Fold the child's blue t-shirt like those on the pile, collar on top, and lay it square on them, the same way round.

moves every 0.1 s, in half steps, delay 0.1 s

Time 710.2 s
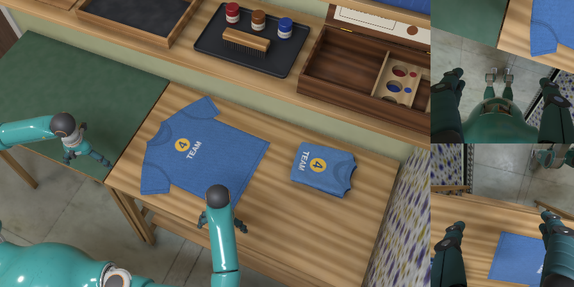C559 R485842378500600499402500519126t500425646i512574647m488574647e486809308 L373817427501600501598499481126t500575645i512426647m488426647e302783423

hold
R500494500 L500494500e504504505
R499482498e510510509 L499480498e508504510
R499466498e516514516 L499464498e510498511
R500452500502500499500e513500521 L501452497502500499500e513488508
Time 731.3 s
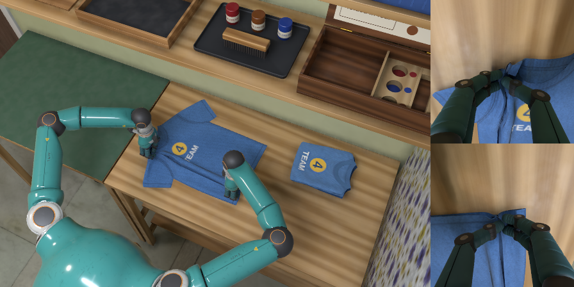C559 R496873421499600498452498412000t500495641i512508644m488507644e527813355 L415870467499600499548501588000t500507643i512492644m488492645e344799454

Rt500527480i500476487m500477487 Lt500470478i500525486m500526485
Rt500528480m500477487 Lt500470478m500527485
Ri500476487m500477487 Lt500470478i500525485m500526485
L498502501t500471479
hold
Ri500475486
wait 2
R500496500 L500496500
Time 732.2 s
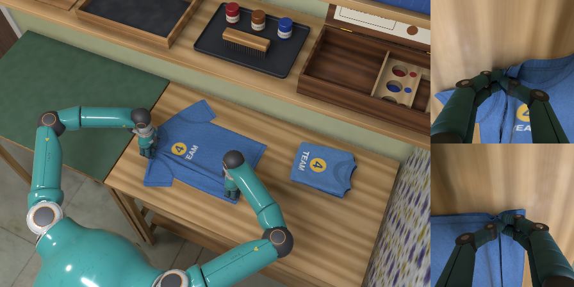C559 R496873421499600498452498412000t500496641i512507644m488505643e527813355 L415870467499600499548501588000t500505642i512493644m488494644e344799454

R500488500502500499500 L500490500502500499500
R500482500504500499500 L500482500504500499500
R500478500503500497500 L500476500503500497500
R502474499505500496500 L500474500505500496500
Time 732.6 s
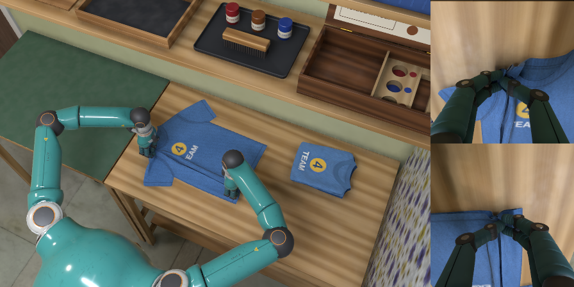C559 R496870422500600500452500412000t500496641i512507644m488505643e527812354 L415868467500600500548500588000t500504642i512493644m488494644e343798454

R500472500506500498500 L500472500506500498500
R499472498506500498500 L500472500504500499500
R499472498 L500472500503500497500
R500474500503500497500 L500472500505500496500
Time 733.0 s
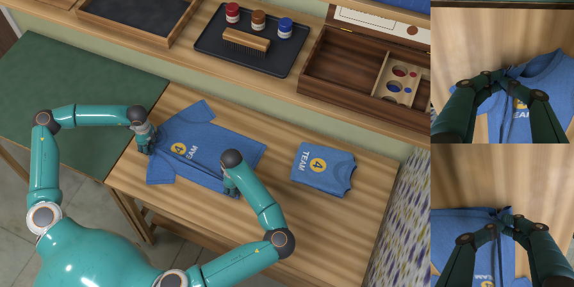C559 R496863421502600504452505412000t500496641i512507644m488505643e528808352 L415861467503600504547495588000t500504642i512493644m488494644e341794453

R500474500505500496500 L500474500506500498500
R499478498 L500478500504500499500
R499482498504500499500m500477487 L500482500
R500488500 L500488500502500499500
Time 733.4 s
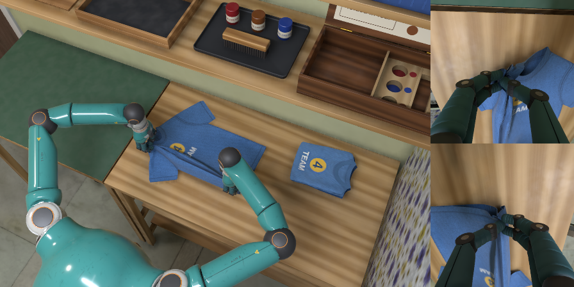C559 R496858421504600507453508412000t500496641i512507644m488505643e528806352 L415856467504600507547492588000t500504642i512493644m488494644e340793452

hold
hold
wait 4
R500492500502500499500 L498492501502500499500
R499482498503500497500 L497482499504500499500
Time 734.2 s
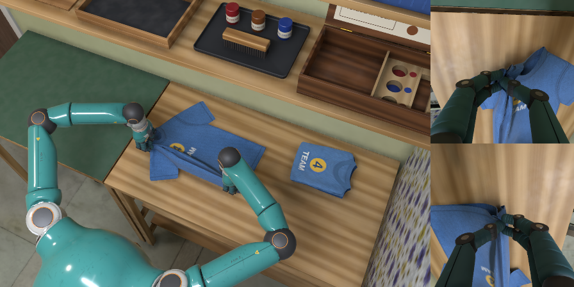C559 R496857421504600508453509412000t500496641i512507644m488505644e528805351 L415855467504600508547491588000t500504642i512493644m488494644e339792452

R499474496505500496500 L499476496505500496500
R499472496506500498500 L499472496505500496500
R499472496506500498500 L499470498505500496500
R499470496505500496500 L499468498508500497500
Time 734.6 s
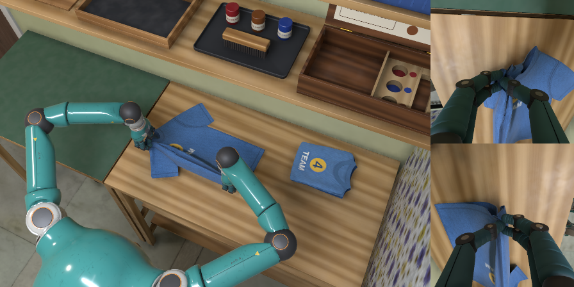C559 R496852421506599511453513413000t500496641i512507644m488505644e528803350 L415850467506599511547487587000t500504642i512493644m488494644e337790451

R499466498507500496500 L497466499508500497500e490476491
R499464496509500495500 L499464496507500496500e489480491
R498462494507500496500 L499462496507500496500e489486493
R499462496507500496500 L497462497507500496500e489488493
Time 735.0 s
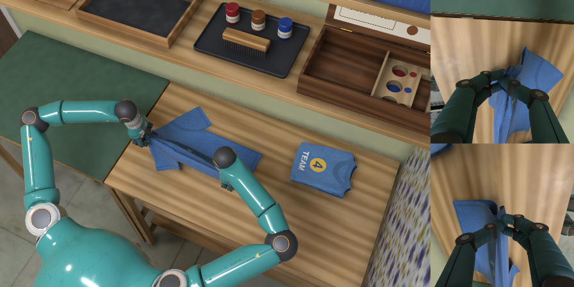C559 R496845421509598517454519414000t500496641i512507644m488505644e529800348 L415843466509598517547481586000t500504642i512493644m488494644e335786450

R497460497509500495500 L497460497509500495500e489484491
R499460496509500495500 L499458496509500497500
R499456496509500497500 L499456496509500497500
R498458494509500497500 L499458496509500495500
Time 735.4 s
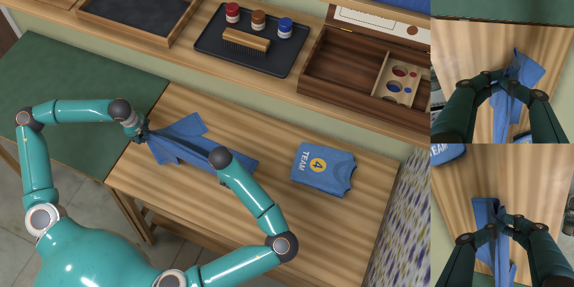C559 R495835420513596524454527415000t500496641i512507644m488505644e528796346 L414832466513596524546473585000t500504642i512493644m488494644e333782448

R496456495509500495500e497476491 L497458497509500495500
R497456497509500495500 L497456497509500495500
R499456496509500495500 L499454496509500495500
R499456496509500495500 L499454496509500495500
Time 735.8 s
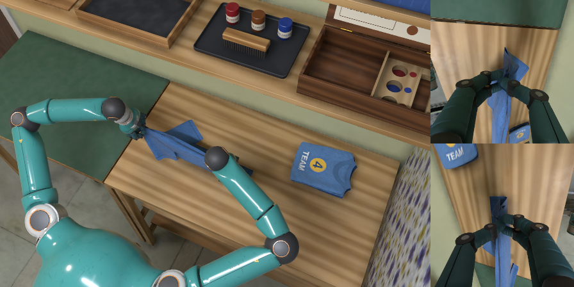C559 R495826419516594530455534417000t500496641i512507644m488505644e528792344 L414824465516594530545466583000t500504642i512493644m488494644e331780446

R499456496509500495500 L497456497509500495500
R498456494509500495500 L497458497509500495500e492480488
R498458494509500495500 L499458496509500497500
R499458496509500495500 L499458496509500497500
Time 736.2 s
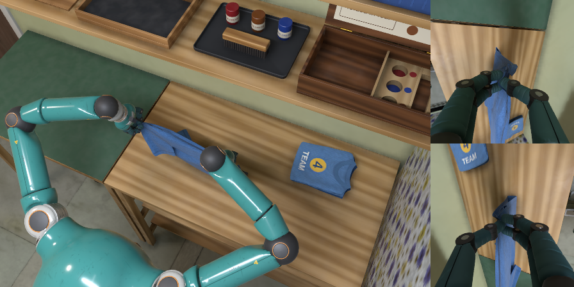C559 R494815418520591537457542420000t500496641i512507644m488505644e527788343 L413813464520591537543458580000t500504641i512493644m488494644e329775443

R499460496509500495500 L499460496509500495500
R497460497509500495500 L497462497509500495500i500525485m500525485
R497462497507502496500 L499462496509500495500
R499464496507502496500 L499464498507500496500
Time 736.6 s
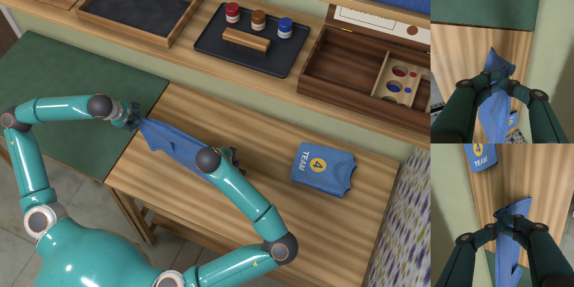C559 R494806418523587543459549423000t500496641i512507644m488505644e526784342 L413804463523587543542451577000t500504641i512493644m488494644e328773442

R499466496507500496500 L499466498508500497500
R499468496508500497500 L499468496508500497500
R499472498506500498500 L499470496507500496500
R499474498505500496500 L497472499505500496500
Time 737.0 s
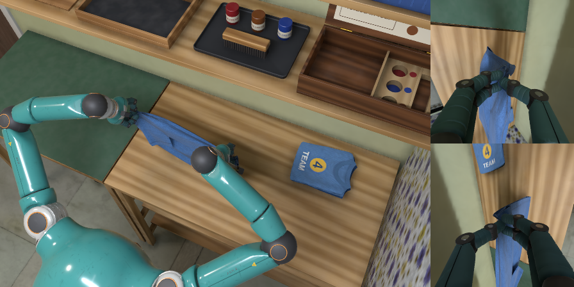C559 R494799417526584547460554426000t500497641i512507644m488505644e525782342 L413797463526584548540446574000t500503641i512493644m488494644e328771441

R497476499505500496500 L498476501506500498500
R499480498506500498500 L499480498504500499500
R499488498 L499488498
L500496500502500499500
